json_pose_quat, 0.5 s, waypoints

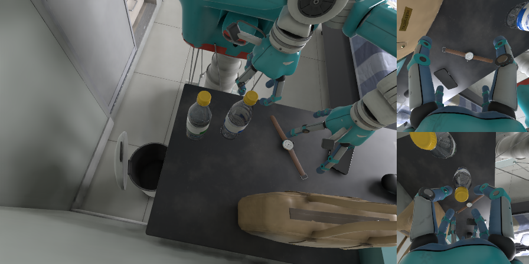R 436 28 995, 1 0 -100, -52 85 0, 55, tips 0 -34 123, 35 0 123, 0 34 123, -35 0 123. L 500 215 930, 0 0 -100, 0 -100 0, 126, tips 0 73 123, 73 0 123, 0 -73 123, -73 0 123. Camera 732 -90 1348, -41 3 -91, -18 98 11
{"right": {"position": [0.436, 0.028, 0.995], "rotation": [0.003, -0.270, 0.963, -0.001], "gripper": 0.055, "thumb": [0.000, -0.034, 0.123], "index": [0.035, 0.000, 0.123], "middle": [0.000, 0.034, 0.123], "ring": [-0.035, 0.000, 0.123]}, "left": {"position": [0.500, 0.215, 0.930], "rotation": [0.000, 1.000, -0.001, -0.002], "gripper": 0.126, "thumb": [0.000, 0.073, 0.123], "index": [0.073, 0.000, 0.123], "middle": [0.000, -0.073, 0.123], "ring": [-0.073, 0.000, 0.123]}}

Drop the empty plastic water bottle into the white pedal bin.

{"right": {"position": [0.441, 0.028, 0.951], "rotation": [0.006, -0.269, 0.963, -0.001], "gripper": 0.040, "thumb": [0.000, -0.025, 0.123], "index": [0.027, 0.000, 0.123], "middle": [0.000, 0.027, 0.123], "ring": [-0.027, 0.000, 0.123]}, "left": {"position": [0.500, 0.214, 0.930], "rotation": [0.000, 1.000, 0.000, -0.001]}}
